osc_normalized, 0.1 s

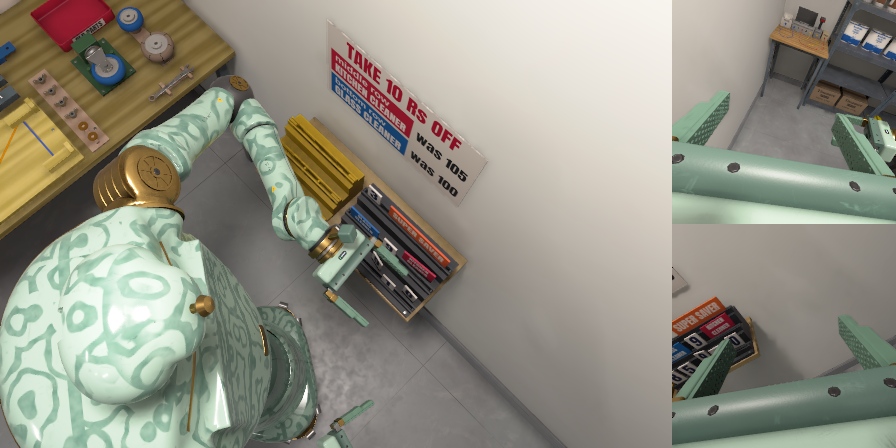R 326 -219 220, 90 32 -29, 28 -94 -18, 110. L 375 22 383, 58 -76 -29, -79 -61 5, 110. Base. Camera 250 -129 1373, 7 29 -95, 97 -23 0

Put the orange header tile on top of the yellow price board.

[0.000, 0.000, 0.000, 0.000, 0.000, 0.000, -1.00, 0.035, 0.036, -0.038, 0.017, 0.011, 0.000, -0.62, 0.000, 0.000, 0.000]
